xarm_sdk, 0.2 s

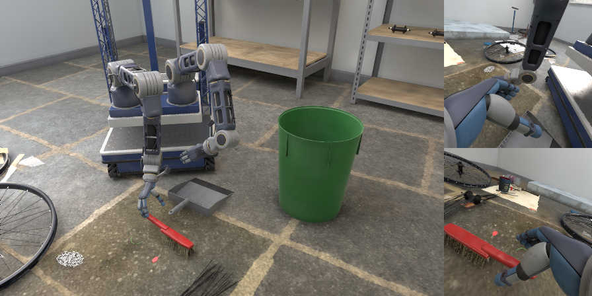R 695 3 118, 36 37 -86, 71 -71 0, 75, tips 13 -4 104, 18 83 106, 3 83 105, -10 84 102. L 578 169 310, -80 -21 -56, -37 91 20, 74, tips 13 4 105, 18 -83 105, 3 -83 105, -10 -83 102. Camera 1801 205 1026, -86 7 -50, 9 100 -2
right.set_servo_cartesian([695.2, 2.9, 117.7, -179.9, -31.0, 45.0])
right.set_gripper_position(789)
right.move_thumb(12.6, -4.2, 104.3)
right.move_index(17.7, 83.2, 105.7)
right.move_middle(3.4, 83.1, 105.2)
right.move_ring(-10.4, 83.5, 102.2)
left.set_servo_cartesian([578.5, 169.4, 309.7, 160.5, -53.6, -141.9])
left.set_gripper_position(785)
left.move_thumb(12.6, 4.2, 104.8)
left.move_index(17.7, -82.8, 105.1)
left.move_middle(3.5, -82.8, 105.2)
left.move_ring(-10.4, -83.4, 102.1)

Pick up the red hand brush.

right.set_servo_cartesian([701.7, 2.7, 101.7, -179.9, -31.0, 45.0])
right.set_gripper_position(681)
right.move_thumb(12.6, 1.8, 104.3)
right.move_index(17.7, 79.2, 105.7)
right.move_middle(3.4, 78.1, 105.2)
right.move_ring(-10.4, 78.5, 102.2)
left.move_thumb(12.8, 4.5, 104.8)
left.move_index(17.6, -82.9, 105.0)
left.move_middle(3.4, -82.5, 105.2)
left.move_ring(-10.5, -83.7, 102.2)
